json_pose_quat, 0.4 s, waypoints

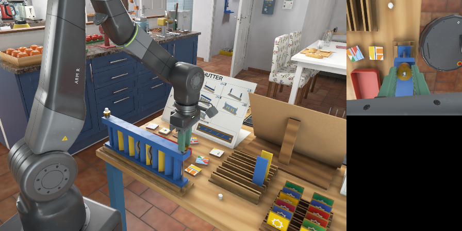R 399 -214 979, 0 0 -100, -99 13 0, 25. Base. Camera -245 -451 1429, 82 35 -45, 41 -91 3
{"arm": {"position": [0.399, -0.214, 0.979], "rotation": [0.000, -0.659, 0.752, -0.002], "gripper": 0.025}, "base": [0.000, 0.000, 0.000]}

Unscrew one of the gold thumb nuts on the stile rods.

{"arm": {"rotation": [0.001, -0.928, 0.372, -0.001], "gripper": 0.000}}
